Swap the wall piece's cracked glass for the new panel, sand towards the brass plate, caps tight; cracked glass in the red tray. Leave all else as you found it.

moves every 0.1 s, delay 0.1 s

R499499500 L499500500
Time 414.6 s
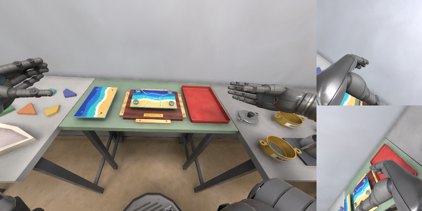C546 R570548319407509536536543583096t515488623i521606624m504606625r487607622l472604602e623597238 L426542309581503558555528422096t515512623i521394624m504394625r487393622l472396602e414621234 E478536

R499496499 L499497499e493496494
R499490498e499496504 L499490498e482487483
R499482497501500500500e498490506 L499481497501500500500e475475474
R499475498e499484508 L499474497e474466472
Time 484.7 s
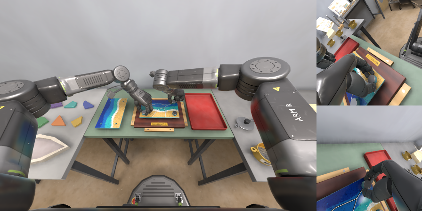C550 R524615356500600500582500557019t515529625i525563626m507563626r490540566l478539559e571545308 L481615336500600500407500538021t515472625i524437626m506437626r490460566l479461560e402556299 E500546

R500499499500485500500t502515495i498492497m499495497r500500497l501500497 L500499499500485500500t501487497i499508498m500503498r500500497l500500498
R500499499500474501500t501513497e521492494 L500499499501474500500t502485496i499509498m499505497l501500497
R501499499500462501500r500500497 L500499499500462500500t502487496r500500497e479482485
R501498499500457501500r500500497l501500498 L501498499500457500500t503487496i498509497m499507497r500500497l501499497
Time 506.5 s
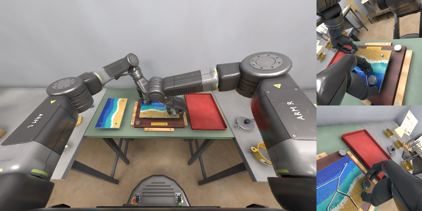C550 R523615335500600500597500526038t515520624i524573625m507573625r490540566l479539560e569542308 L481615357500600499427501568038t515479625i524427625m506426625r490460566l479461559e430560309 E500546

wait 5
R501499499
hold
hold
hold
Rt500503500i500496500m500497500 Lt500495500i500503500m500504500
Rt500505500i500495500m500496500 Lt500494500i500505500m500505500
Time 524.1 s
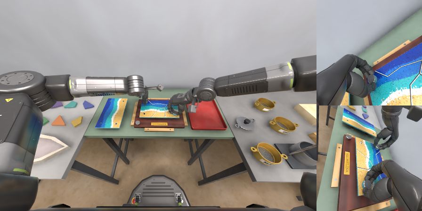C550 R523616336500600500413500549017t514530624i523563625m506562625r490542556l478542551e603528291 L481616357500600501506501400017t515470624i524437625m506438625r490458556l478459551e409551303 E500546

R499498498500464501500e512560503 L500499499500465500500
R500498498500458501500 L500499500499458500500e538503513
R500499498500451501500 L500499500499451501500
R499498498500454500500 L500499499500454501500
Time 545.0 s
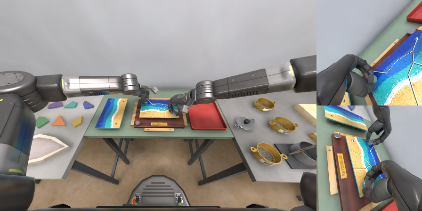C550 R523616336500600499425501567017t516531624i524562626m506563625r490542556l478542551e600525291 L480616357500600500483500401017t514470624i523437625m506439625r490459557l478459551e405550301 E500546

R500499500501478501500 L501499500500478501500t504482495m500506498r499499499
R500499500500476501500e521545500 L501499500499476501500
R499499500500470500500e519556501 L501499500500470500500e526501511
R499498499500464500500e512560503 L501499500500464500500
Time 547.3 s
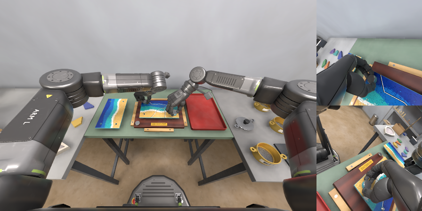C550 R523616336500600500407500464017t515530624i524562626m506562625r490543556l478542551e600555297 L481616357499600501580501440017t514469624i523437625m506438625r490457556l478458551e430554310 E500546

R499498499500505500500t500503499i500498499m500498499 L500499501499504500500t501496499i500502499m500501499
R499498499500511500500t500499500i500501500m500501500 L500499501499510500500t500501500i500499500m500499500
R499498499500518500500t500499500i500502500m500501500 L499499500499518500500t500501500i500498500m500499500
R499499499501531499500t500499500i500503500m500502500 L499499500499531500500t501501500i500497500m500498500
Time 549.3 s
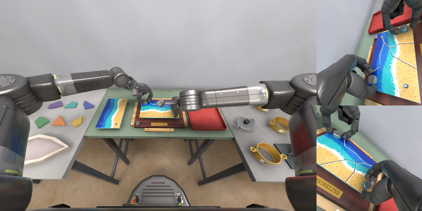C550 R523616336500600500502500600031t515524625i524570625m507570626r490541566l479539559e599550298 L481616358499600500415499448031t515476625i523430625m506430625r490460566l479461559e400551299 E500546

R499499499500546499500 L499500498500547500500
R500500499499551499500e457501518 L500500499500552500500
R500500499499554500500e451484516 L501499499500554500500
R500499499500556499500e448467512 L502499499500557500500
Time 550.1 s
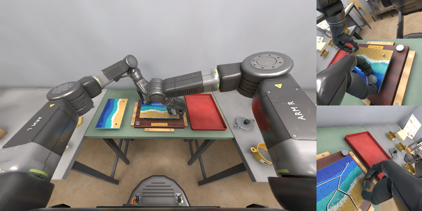C550 R523616336500600500596500527031t515524625i524570625m507570626r490540566l479539559e569542308 L481616357501600499425501566031t515476625i523430625m506430625r490460566l479461559e430564309 E500546

R500499499
hold
hold
R501499499
R502500499
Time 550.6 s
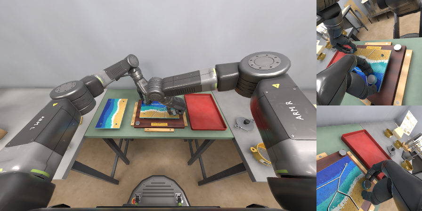C550 R523616336500600500597500525031t515524625i524570625m507570626r490540566l479539559e568542309 L481616357500600500427500568031t515476625i523430625m506430625r490460566l479461559e431564309 E500546

hold
hold
hold
Rt500504500i499496500m500496500 Lt500496500i500503500m500504500
Rt500506500i499495500m500494500 Lt500494500i500504500m500505500
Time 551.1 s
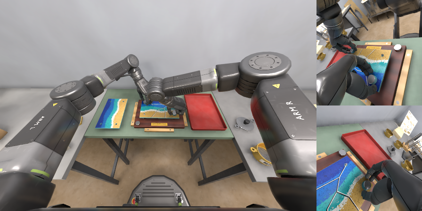C550 R523616336500600500597500525031t515524625i524570625m507570626r490540566l479539559e568542308 L481616357500600500426500568031t515476625i523430625m506430625r490460566l479461559e431563309 E500546

Rt500506500i500495500 Li500504500m500505500
Rt500505500i500495500m500494500 Lt500495500i500504500m500505500
R500498499500498500500t500500499i500495500m500494500 L500498499501498501500t501500500i500504500m500505500
R501498499500496500500i500494500m500499500 L501498499501496501500t500501500i500504500m500501500
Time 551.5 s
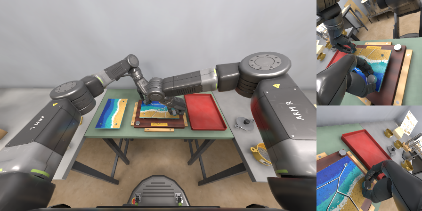C550 R523616336500600500597500525021t515528625i524564626m507564626r490540566l479539559e568542308 L481616357500600500426500568022t515471625i523434625m506435626r490460566l479461559e431563309 E500546

R500499499500490500500t500506498i500498499m500497498 L500498499500490500500t500497499i501500500m500502499e488498498
R500499499500481500500t501514497i499496498m499495497r500500498l500500498 L500499499500481499500t501490497i500502499m500504498r500500498l500500499
R500499499500466500500t501519496i499495498m499493497r500500497 L499499499500466500500t501484496i499504499m500506498r500500497l501500497
R500499499500453501500t501515497m500494498l501500497e527485491 L500499498500453500500t502486497e448502482
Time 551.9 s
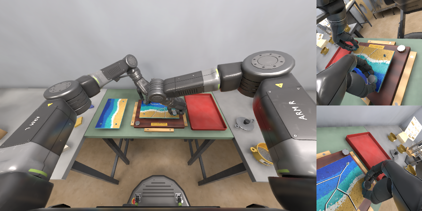C550 R523616336500600500592500538019t515529624i524562625m506562625r490541566l479539559e570541308 L481615357499600500418499557020t514471624i524436625m506437625r490460566l478461559e425563308 E500546

R501498499500447501500t501515496m500493497r500500497 L500499498501447500500t502487497i499506499m499506498r500500497
R501498499500446501500t501517495i499493498m500492497r500500497l501501498 L501499498501446499500t503485496i499508498m499508497r500500497l501500498e454488480
R501499499501451500500t501518494i498492497m500491496l500500498 L501499498501451499500t503484495i498509497m499509496l500500498
R501499499501457500500t500518494r500500497l500500498e535494484 L501499499500456499500r500500497l500500498e478477489
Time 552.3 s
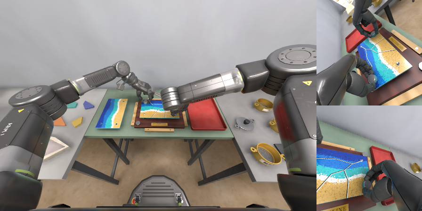C550 R523616336500600499549501587017t516530625i524562625m506562626r490540562l479540556e583536304 L481616358498600500400498494018t514469624i524436626m506437625r490460562l479461556e407562302 E500546

R501499500500461501500l500500498 L501499499500460499500t504483495r500500497l500500498
R501498500500462501500 L501498499501462499500m500507497l500499498
R501498499500463501500r500501497l500501498e528497483 L501499499501463500500r500499497l500499498e500475500
R501498499500463501500 L502499499500463500500
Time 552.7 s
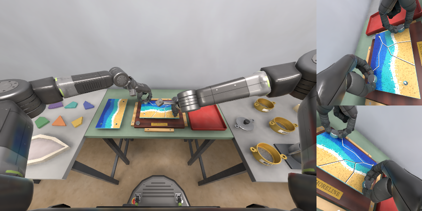C550 R523616336500600500494500600017t516530624i524562625m506562625r490540559l479540554e596535298 L481616358499600500419499442017t515469624i523436625m506438625r490460559l479460553e400553298 E500546

R501499499500461501500 L501499499500460500500
R501499499500458500500t500517495r499501499l500501499e510486488 L501499499500457500500r499499499l500499499
R501499499500460500500e496474493 L501498499501459500500
R500498499500467501500 L501498500501466500500
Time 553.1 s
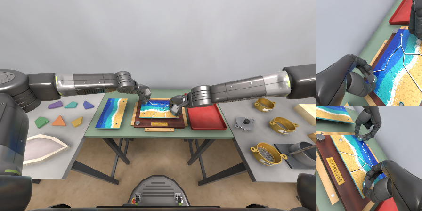C550 R523616336501600500444501583017t516531624i524562625m507563626r490541557l478541552e603532292 L480616357500600500459499409017t514469624i523436625m506438625r490459557l478459552e402548300 E500546

R500498500500475501500r500501499e492484499 L501499500501474500500m500506498r500499499l500499499
R500498501500479501500e503506500 L501499500500477500500
R500498500500479500500e515527500 L501499500500478501500
R500499500500476500500e522543499 L501499500500476501500
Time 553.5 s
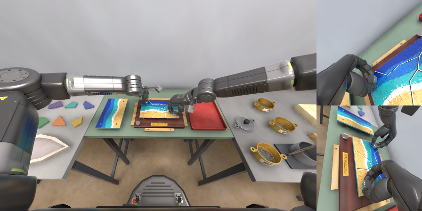C550 R523616336500600500417501556017t515530624i524562625m507562625r490542556l478542551e601526291 L481616357500600500498500400017t514469625i523436625m506438625r490458556l478458551e408548303 E500546

R500499500500470500500e518554501 L501499500500470501500e513501506
R500498499500464501500e510558503 L501499500500464500500e531502512
R500498499500458501500 L501499501500458500500
R500499500500452501500 L501499501500451501500
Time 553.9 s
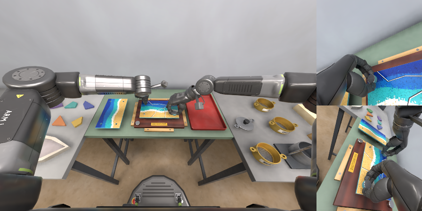C549 R523616336501600499402501521017t515530625i524562625m507562625r490542556l478542551e607545292 L480616357500600501535500406017t514469625i523436625m506438625r490458556l478458551e416549307 E500546

R499498499500454501500 L500499500500454501500e541509510
R499498499500470501500 L500499500500471501500
hold
Rt499517494 L499499499499497500500
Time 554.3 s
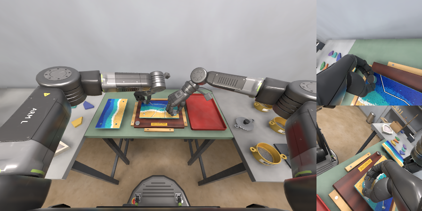C550 R523616336500600499405499469017t516530624i524562625m507562625r490542556l478542551e601555297 L481616358500600501577501436017t513470625i523437625m506438625r490458556l478458551e430552310 E500546

hold
L500499500
L500499500500500500500
hold
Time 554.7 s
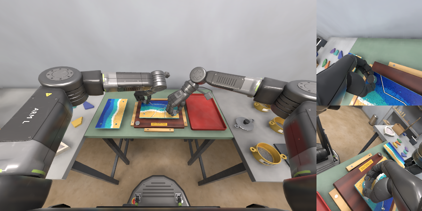C550 R523616336500600499406499465017t515530624i524562625m507562625r490542556l478542551e600555297 L481616357500600500580501440017t513470625i523437625m506438625r490458556l478458551e431552310 E500546

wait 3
R498497499
hold
hold
L499499499500500500500
Lt506482494r500499500
hold
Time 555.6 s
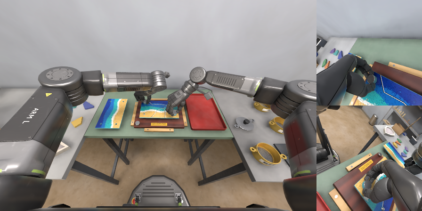C550 R523616336500600499406500465017t515530624i524562625m507562625r490542556l478542551e600555297 L481616357500600501580501440017t513470625i523437625m506438625r490458556l478458551e430552310 E500546

hold
Rt500517495i499493498 Lt505483495
R498498500501502500500t500508498i500497499m500496498 L500499500499502500500t502492498i500504499m500503499
R498497499500504500500t500499500i500501500m500501500 L500499501499504500500t499500500i500501500m500499500
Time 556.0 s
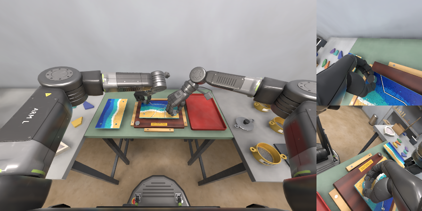C550 R523616336500600499406500465017t515530624i524562625m507562625r490542556l478542551e600555297 L481616357500600501580501440017t514469624i523437625m506438625r490457556l478458551e430552310 E500546

R499497499500511500500 L500499500499510500500t500501500i500499500
R499498500500519500500t500499500i499502500m500502500 L499499500499519500500t500502500i500498500m500498500
R500499499500531499500t500499500i500502500m500502500 L499499499500531500500t501502500i500497500m500498500
R500499499500541499500t500498500i500504500m500504500e518476485 L499499499500541500500t500503500i500496500m500497500e466492491
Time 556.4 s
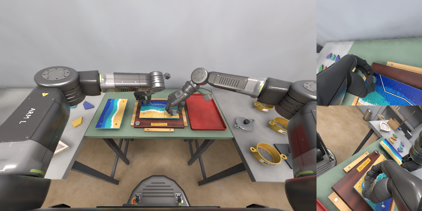C550 R523616336500600500402500478021t515527625i524563625m507564626r490542556l478542551e603554295 L481616358500600500571500430021t513472625i523436625m505436626r490457556l478458551e427551309 E500546

R500499498501543500500t500496500i500506500m500506500r500498503l500499503 L499498498500543500500t501505500i500495500m500495500r500500503l500501501
R499498498501537500500r500498506e506467492 L498498498500537500500t501504500i500497500r500502506l501503503
R499499499500532500500t500498500r500498506l501497504 L499499499500532500500t501502500m501497500r500501504l501502506
R499499499500531500500r500500503l501499504e497480498 L499499500500531500500r500502505l500501504e478497490
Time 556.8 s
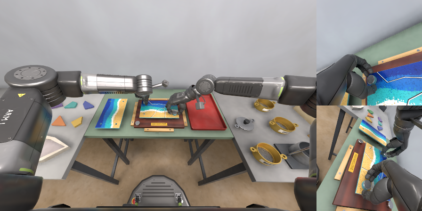C550 R523615336501600500405500531030t514524625i524569625m507569626r490541559l478541553e608544290 L481615357499600500525501403031t514476625i523431625m505431626r490457559l478459552e415549306 E500546

R499500498499531500500r500500502l500500503e502500499 L499499500500532500500r500501504l500500502
R499499498500532500500r500500502l500500503e505517499 L499498499500532499500r500502503l500500502e487497493
R500499499500533500500r500500502e504527501 L500500498499532499500r500500502
R500498500501535500500r500500502 L500499499500534499500r500500502
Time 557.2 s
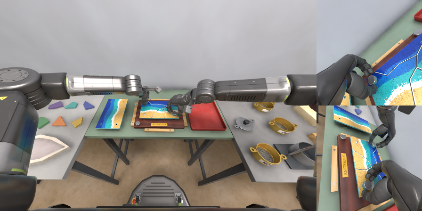C549 R523616336501600499425501567032t514523625i524570625m507570626r490540563l478540557e609542290 L481616358499600500483500402032t515477625i523430625m506430626r490460564l478460556e406548302 E500546

R500498501501537500500r500500502l501500501 L499498499500536500500l500500502
R499499500501538500500 L498499499500537500500e490498494
R499499500500537500500e478504517 L499499499500537500500
R500499499500536499500 L500498500500536499500
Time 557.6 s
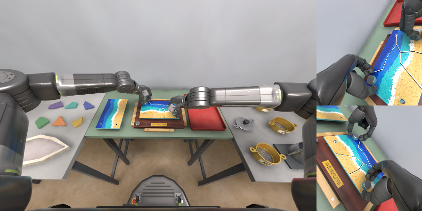C549 R523616336500600500466500594032t514523625i524570625m507570626r490540565l479539559e606549293 L481616357499600500439499421032t515477625i523430625m506430626r490460566l478460559e401547299 E500546

R500499499500536499500 L501498500500536499500l501501501e498528500
R499500499500538499500 L500499500500537500500e503542502
R499500499500543499500 L499500499500543500500e514549506
R500499499500547499500 L499500498500548500500
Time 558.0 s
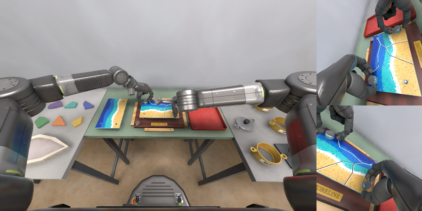C550 R523615336499600500515500599032t514523625i524570625m507570626r490540566l479539559e596550300 L481615358499600500409499458032t515477625i523430625m506430626r490460566l479461560e401555299 E500546

R500499498499552499500e456499518 L500499498500553500500
R500500498499555499500e451481516 L501499499500556500500
R500499499500556499500e448466512 L502499499500557500500
R501498499500552499500e456470507 L501499498500552500500
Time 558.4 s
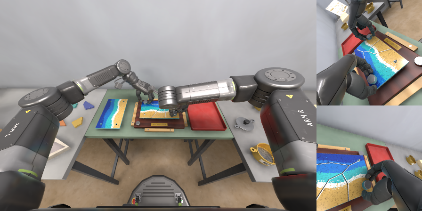C550 R523616336499600500574501568032t514523625i524570625m507570626r490540566l479539559e580549307 L481616358500600500403500525032t515477625i523430625m506430626r490460566l479461560e414565305 E500546

R500497499500534499500 L501497498500534501500
R500498499500515500500
L500498499501503502500
hold
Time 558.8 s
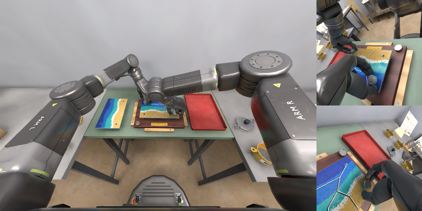C550 R523615335500600500597500525032t514523625i524570625m507570626r490540566l479539559e568541308 L481615357500600499427501568032t515477625i523430625m506430626r490460566l479461560e431563309 E500546

R500499499 L500499499
hold
hold
R502500499
hold
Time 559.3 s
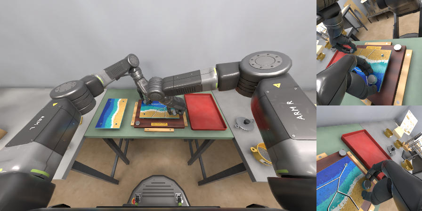C550 R523615336500600500597500525032t514523625i524570625m507570626r490540566l479539559e568541308 L481615357500600500427500568032t515477625i523430625m506430626r490460566l479461560e431563309 E500546

hold
hold
Rt501504500i500497500m500496500 Lt500495500i500503500m500504500
Rt501506500i500496500m500494500 Lt500494500i500504500m500506500
Ri500496500 Lt500494500i500504500
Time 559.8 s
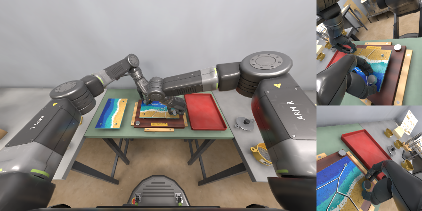C550 R523616336500600500597500525028t515525625i524569625m507568626r490540566l479539559e568541308 L481615357499600500427500568028t515475625i523432625m506432626r490460566l479461560e431563309 E500546

R500499499500499500500t500505500i500496500m500494500 L500499499500499500500t500494500i500504500m500506500
R500499499500498500500t500500499i500496500m500494500 L500499499500498500500t501500500i500504500m500506500
R500498499500496500500i500496500m500494499 L500499498500496500500i500504500m500501499
R501498499500490500500i500495500m500500499 L500499498500490500500t501494498i500501499m500503498
